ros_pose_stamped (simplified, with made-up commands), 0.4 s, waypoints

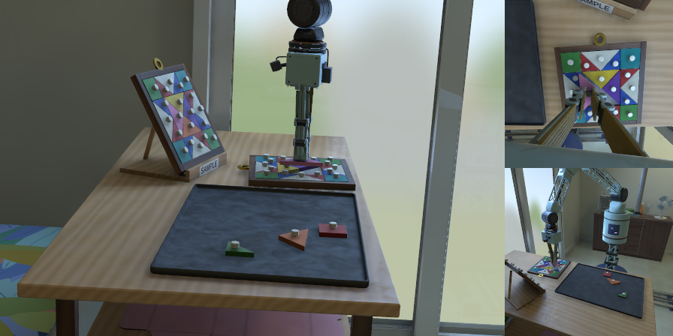R 823 -335 834, 0 1 -100, -16 -99 -1, 13. Camera 863 1669 1293, 4 -97 -25, -100 -5 4
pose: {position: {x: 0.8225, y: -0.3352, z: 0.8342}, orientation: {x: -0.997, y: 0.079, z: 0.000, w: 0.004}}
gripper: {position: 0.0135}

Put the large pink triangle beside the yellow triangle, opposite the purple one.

pose: {position: {x: 0.8212, y: -0.3394, z: 0.8312}, orientation: {x: -0.997, y: 0.080, z: 0.000, w: 0.002}}
gripper: {position: 0.0097}
